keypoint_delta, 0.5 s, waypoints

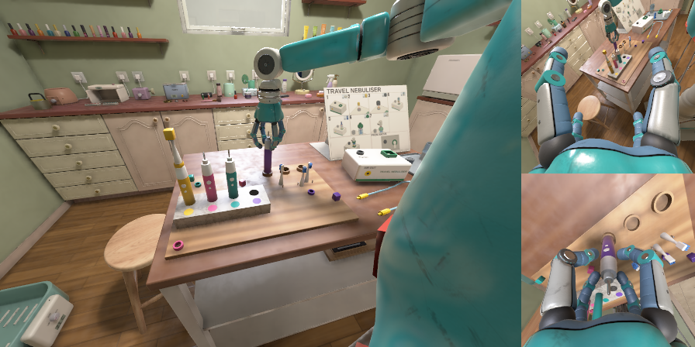R 24 222 515, 0 100 0, 38 0 -92, 39, tips 0 -26 123, 26 0 123, 0 26 123, -26 0 123. L -356 -70 -8, 49 40 78, 86 -40 -33, 126, tips 0 73 123, 73 0 123, 0 -73 123, -73 0 123. Base. Head -49 33. Camera 349, 0 55 84, 100 0 0

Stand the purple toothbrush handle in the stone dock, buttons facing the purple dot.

R500502500507500483493500517t500510500i491500500m500491500r507500500 L501500499499501500499501500 B499500499 E501500
